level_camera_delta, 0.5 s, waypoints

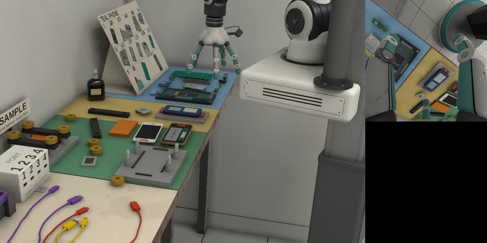R 117 506 1757, 0 100 0, -51 0 -86, 158, tips 0 -90 147, 85 -28 147, 53 73 147, -53 73 147, -85 -28 147. Base. Camera 654, 1 37 93, 100 -3 0

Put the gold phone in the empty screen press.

R500532500500500500500 B500500500
